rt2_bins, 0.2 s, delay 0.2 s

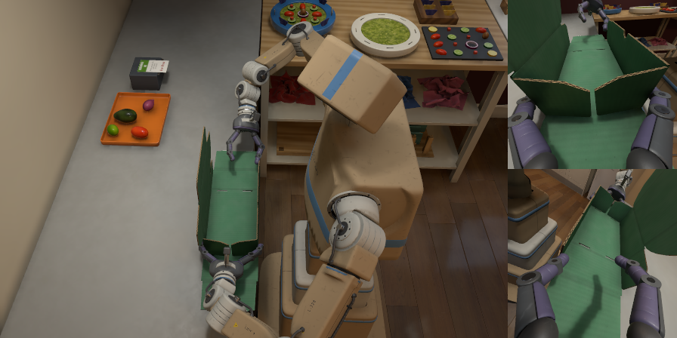R 309 -195 68, -1 90 -44, 90 20 39, 72, tips 0 -45 145, 0 43 147. L 331 113 35, -2 -94 -35, -100 2 -1, 126, tips 0 86 138, 0 -86 137. Base. Camera 226 843 1219, 3 -65 -76, -100 -5 0

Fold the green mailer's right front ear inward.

0 134 146 124 126 114 144 110 128 128 128 128 128 128 128 128 128 128 128 128 0 128 128 128 128 128 128 128 128 128
